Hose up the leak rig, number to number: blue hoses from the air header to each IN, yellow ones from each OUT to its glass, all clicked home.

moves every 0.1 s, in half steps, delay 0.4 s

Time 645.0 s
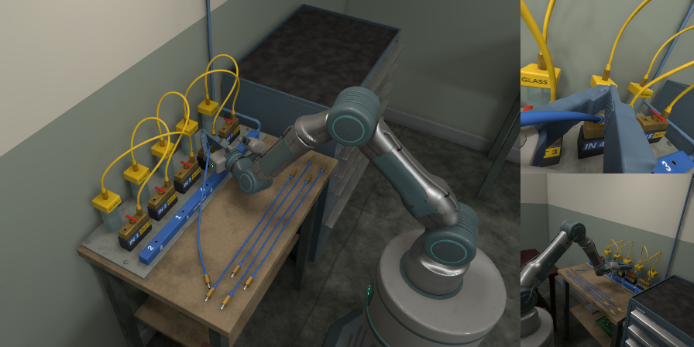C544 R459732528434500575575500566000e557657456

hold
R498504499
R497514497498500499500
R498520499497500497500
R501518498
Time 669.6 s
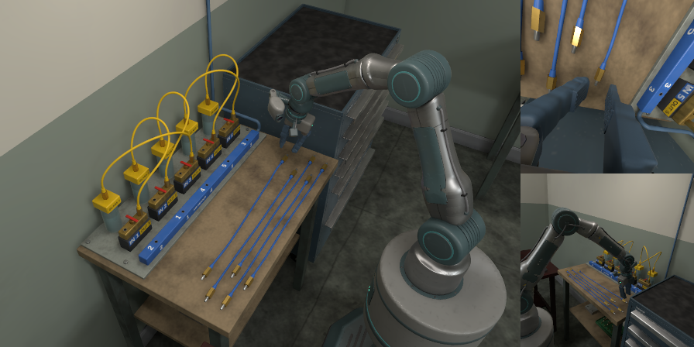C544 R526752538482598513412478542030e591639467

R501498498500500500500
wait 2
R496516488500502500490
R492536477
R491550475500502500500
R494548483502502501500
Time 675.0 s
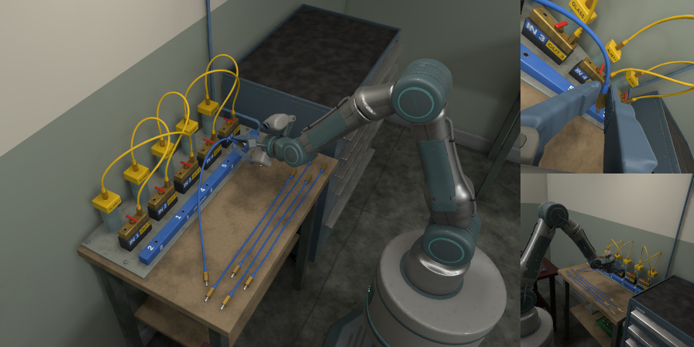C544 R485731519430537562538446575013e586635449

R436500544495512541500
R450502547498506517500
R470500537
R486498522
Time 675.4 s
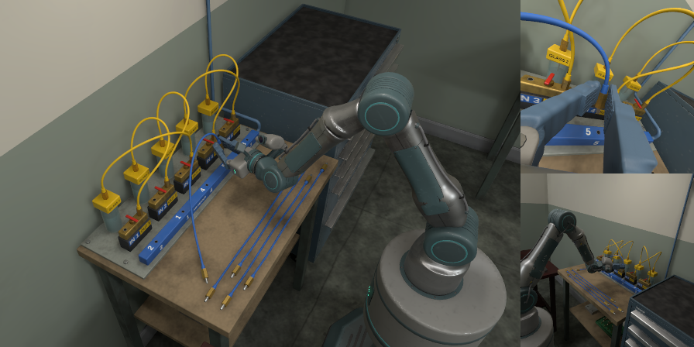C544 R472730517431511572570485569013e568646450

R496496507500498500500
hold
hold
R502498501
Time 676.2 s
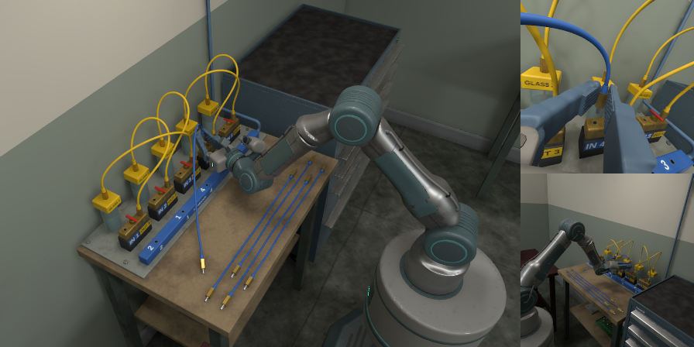C544 R460731527434500575575500566013e557656455

hold
R503496500
hold
hold
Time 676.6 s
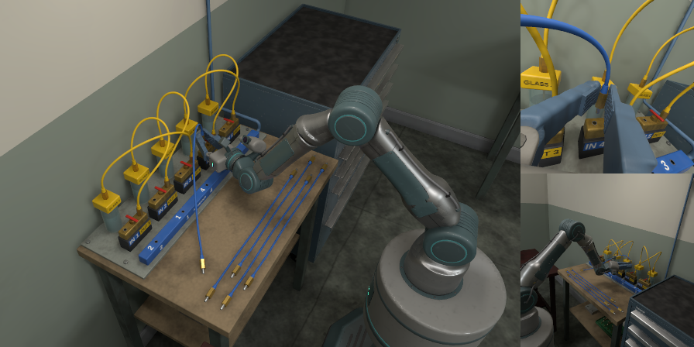C544 R459731527434500575575500566013e557656456

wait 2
R503512500
R503526497502500501500
R501528498
R501520498
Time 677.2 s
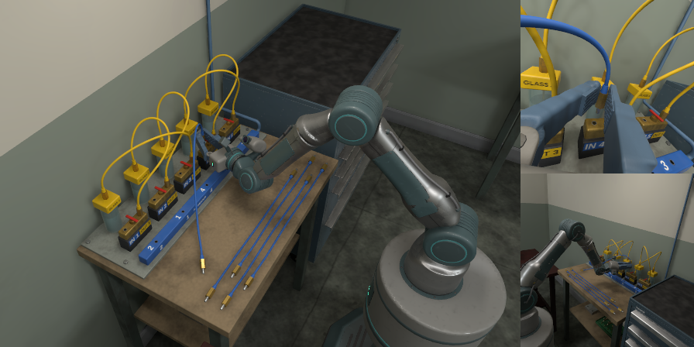C544 R460731527434500575575500566013e557656456

R503516500
R503516500
R501512498498500499500
hold
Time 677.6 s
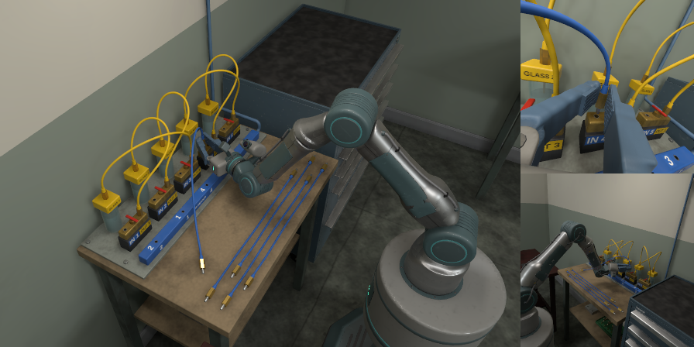C544 R460735527434499575575500566013e555659456

R503506497497500497500
hold
R503508497
R501514498497500497500
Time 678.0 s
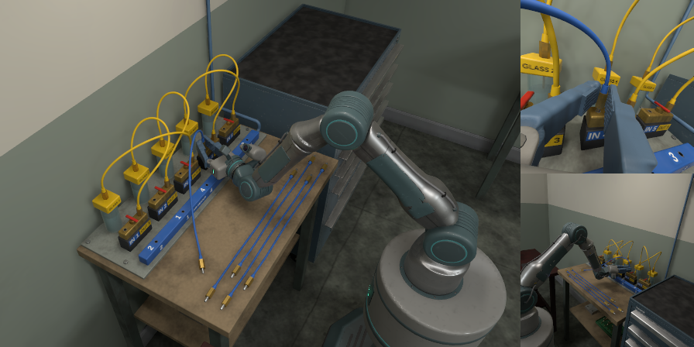C544 R460738527434499576576500566013e553661457

R501524498495500496500
R501532498
R501534498495500496500
R501542498495500493500
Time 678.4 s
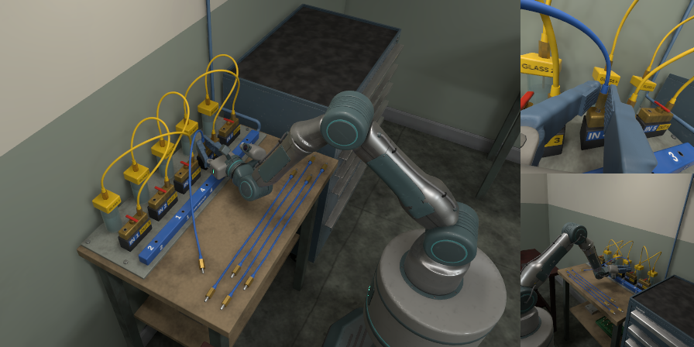C544 R460738527435499576576501565013e553661457

R501548498494500492500
R500548497
hold
hold
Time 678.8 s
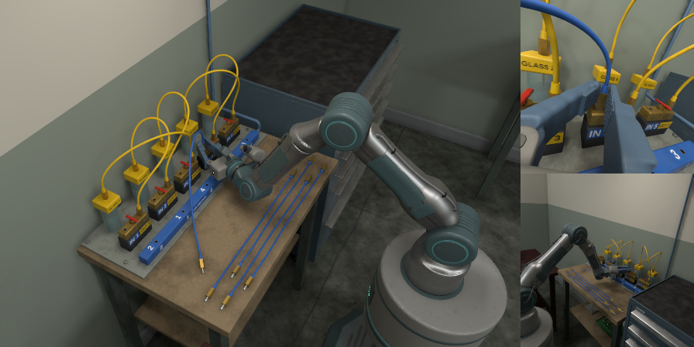C544 R460739527435499576576501565013e552662458

R501534498
R501522498497498495500
R503508497500498497500
R503498497501500498500
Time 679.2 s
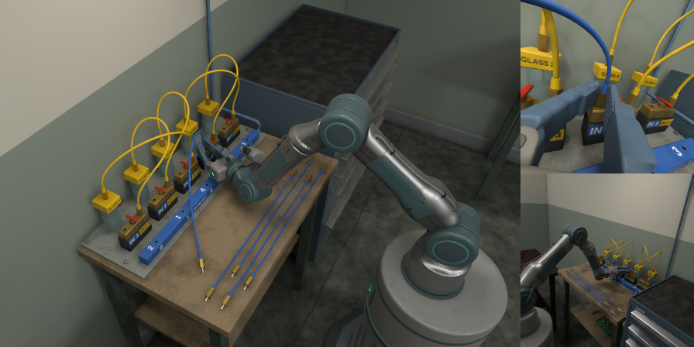C544 R460740527435500576576502565013e552663458

R503490497
R503488497502500501500
hold
hold
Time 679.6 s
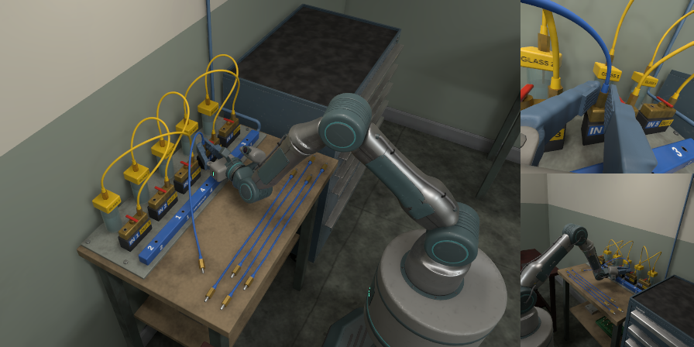C544 R460740527435500576576501565013e552663458

R503488497502500501517
hold
hold
hold
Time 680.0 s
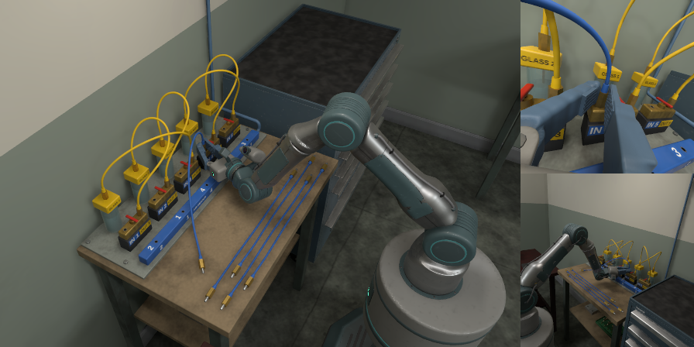C544 R460740527435500576576500565013e553662457

R505500494
R525498471
R548492444500498497500
R555484424506494484500
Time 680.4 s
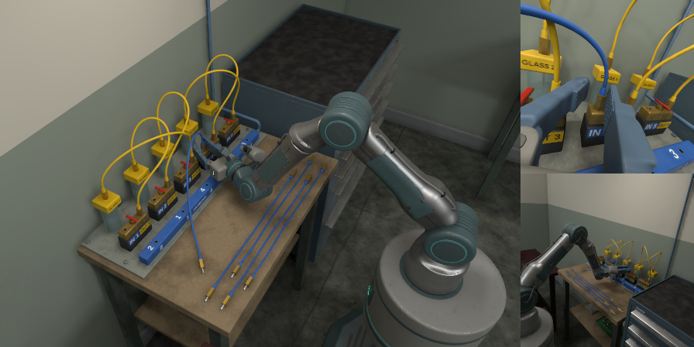C544 R460739527435499576576500565030e553662457

R550482419513488466500
R531488423522482448500
R516494431531476436500
R504498436534470434500
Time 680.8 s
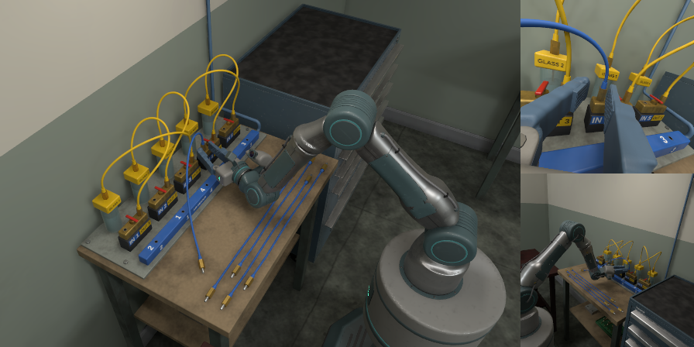C544 R466738519434500575575499566030e555658454

R502498442536466435500
R502498443540464439500
R500500446543462441500
R499500448543460444500
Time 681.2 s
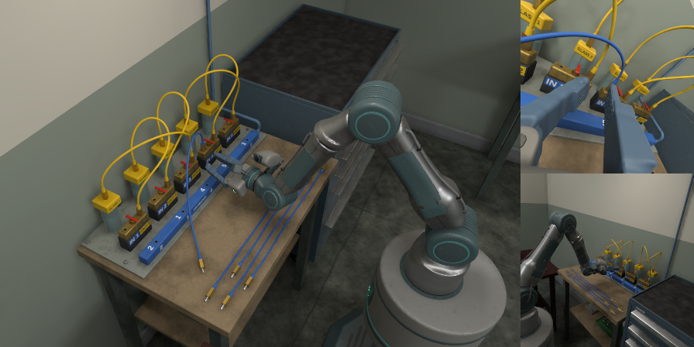C544 R471736504427514566557460572030e565647447

R500498450543458446500
R501500450545456448500
R500500452546454452500
R501500455547452453500
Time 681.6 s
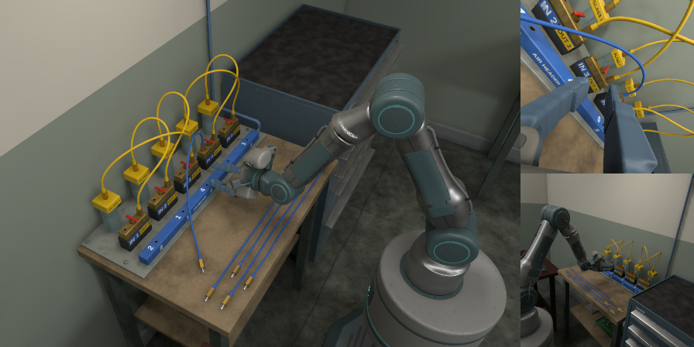C544 R471737492421531553513424563030e574640443

R501498456546450455500
R502500456546448458500
R500500456545446460500
R501500444537446458500
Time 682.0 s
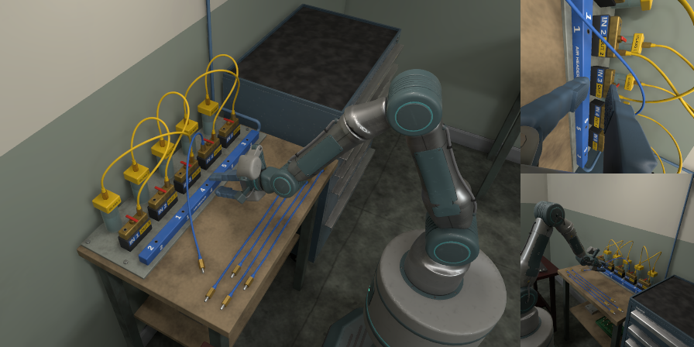C544 R471737482420545540466411532030e581636440

R502500431526446455500
R503500413513448454500
R504500406502450452500
R504498420512446458500
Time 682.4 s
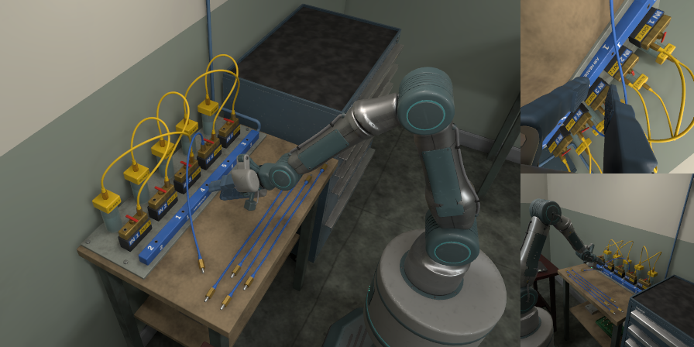C544 R471738473423558527437424485030e586633439

R502498439526436468500
R504500454532432475500
R503500460533430478500
R504498462532428478500
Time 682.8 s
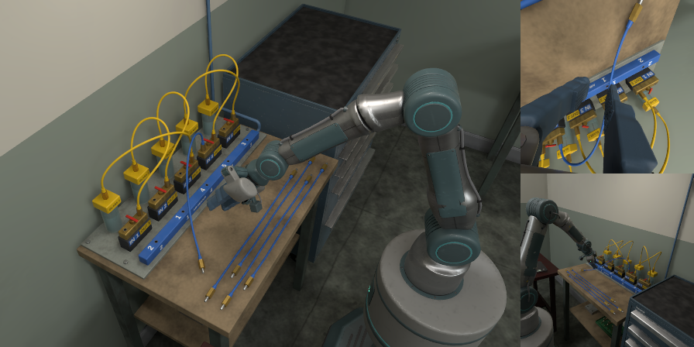C544 R471738456440579507427449454030e588632436

R503498463531426480500
R505498463530426480500
R505498463528426480500
R505500462525426481500
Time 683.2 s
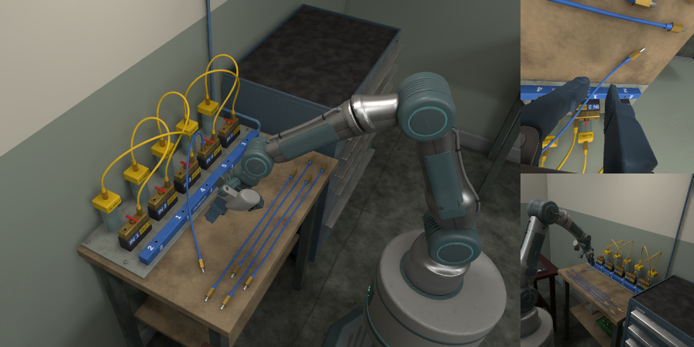C544 R472739446453588501454476414030e584634434

R505500462524426480500
R505498460524426480500
R505496460523424481500
R506498460520424479500
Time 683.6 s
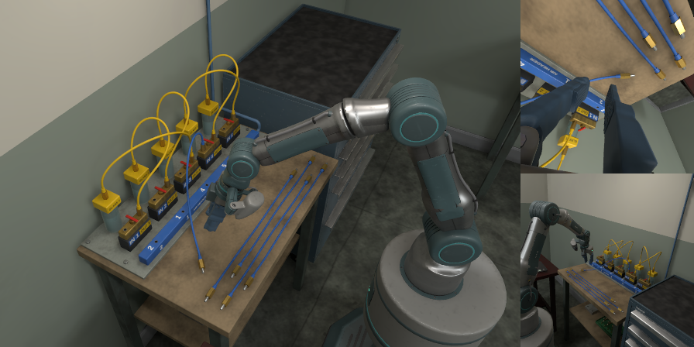C544 R472739439468595498503500400030e580636432

R504498460518424478500
R504498457518424479500
R504496456516424479500
R506496453515424478500
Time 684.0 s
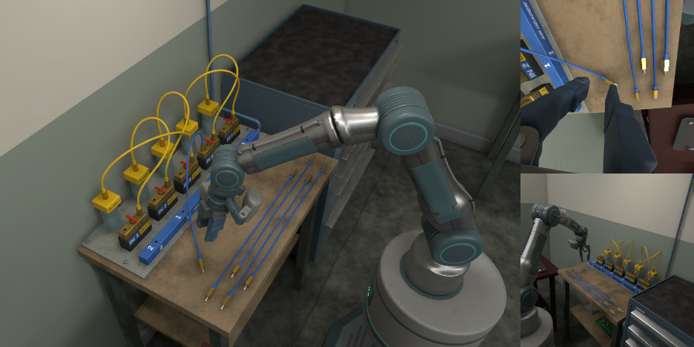C544 R473739430482598500556511418030e574639429

R506496452512426477500
R504496451511430477500
R504496455509438479500
R503498470506458487500
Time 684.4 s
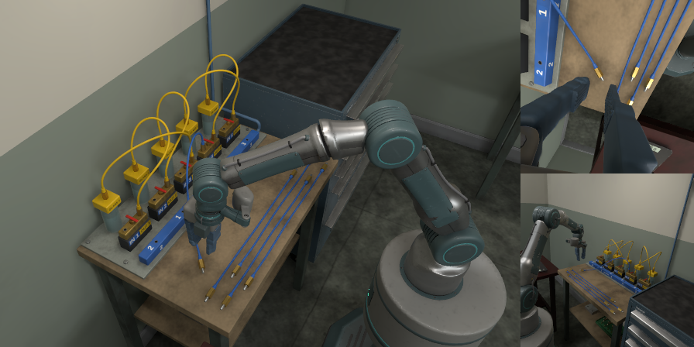C544 R473738421496600507592506460030e567644424

R504496485503480493500
R503496497499494498500
R502496501500498500500
hold
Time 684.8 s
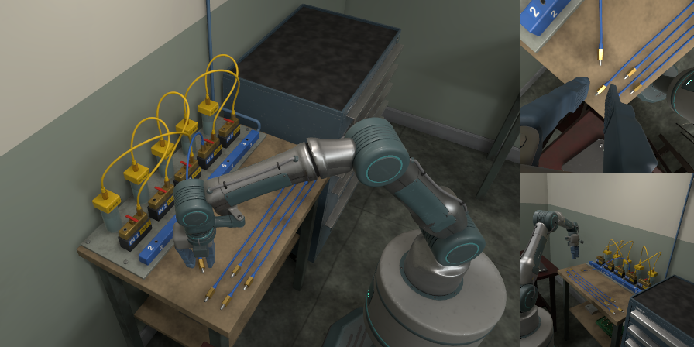C544 R473738411507599515599492507030e560649418

hold
R502498500
hold
hold
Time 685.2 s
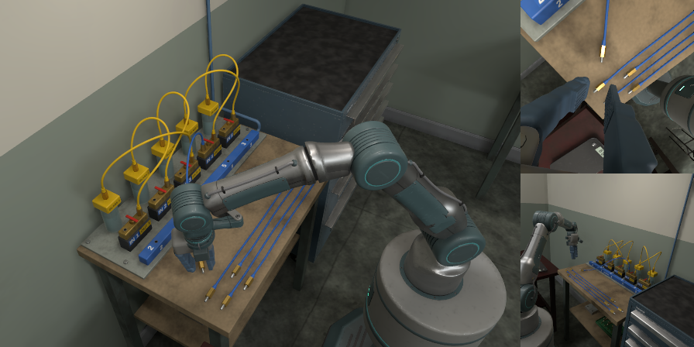C544 R474738410508598516599490513030e559651416

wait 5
R503496503
hold
hold
hold
R499516523494496499500
R492536545489492498500
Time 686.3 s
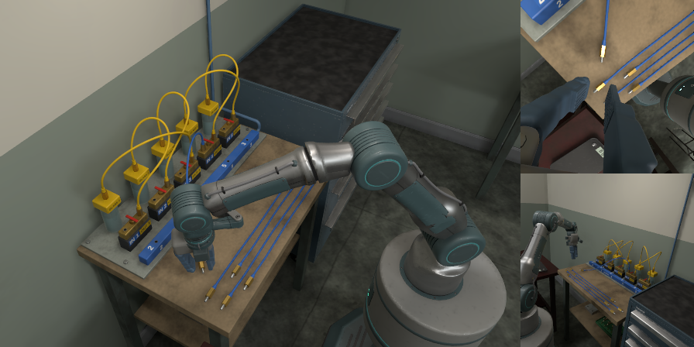C544 R473738410508598516599490512030e559651416

R489552564484486497500
R488552561482484496500
R492542553486488498500
R494528538492494500500
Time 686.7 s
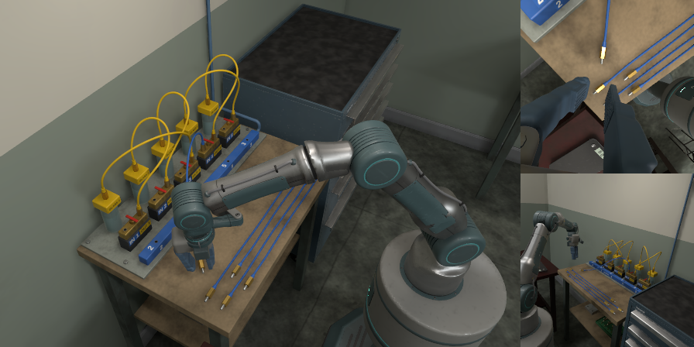C544 R473740413508599514598490514030e559651417

R499514521497496500500
R502506510
R502500504500500500500
hold
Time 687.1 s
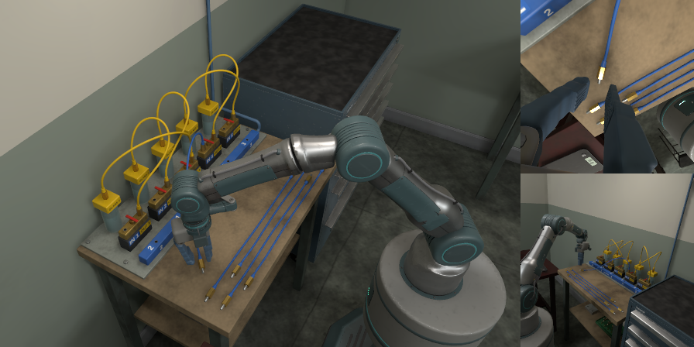C544 R470751425510599503596490524030e554654425

hold
hold
hold
R497512521507500495491
